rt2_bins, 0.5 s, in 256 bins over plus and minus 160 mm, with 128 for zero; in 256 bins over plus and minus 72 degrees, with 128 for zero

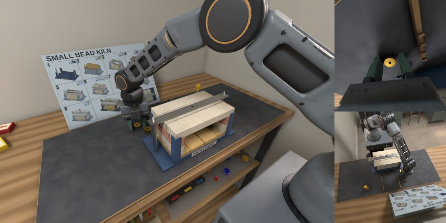R 569 221 30, 0 0 -100, -26 -96 0, 41. Base. Camera 109 361 410, 70 -43 -57, -53 -85 -1

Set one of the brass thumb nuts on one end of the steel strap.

0 128 128 126 128 127 128 220 128 128 128
